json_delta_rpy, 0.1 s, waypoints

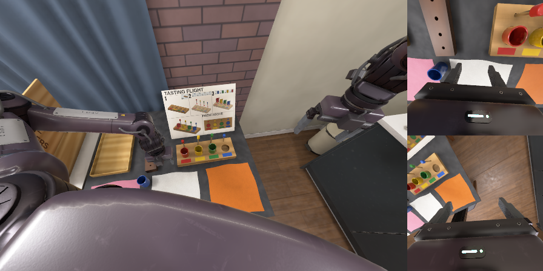R 437 -265 406, 0 0 -100, 0 -100 0, 110. L 327 269 111, 1 0 -100, 36 -93 1, 62. Base. Camera 124 18 750, 53 14 -84, 25 -97 0

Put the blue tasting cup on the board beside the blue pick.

{"right": {"position": {"x": 0.1, "y": -0.2, "z": -0.2}, "rotation": {"roll": 0.0, "pitch": -0.1, "yaw": 0.0}}, "left": {"position": {"x": -44.0, "y": 47.2, "z": -1.7}, "rotation": {"roll": 0.1, "pitch": 0.7, "yaw": -0.5}}}
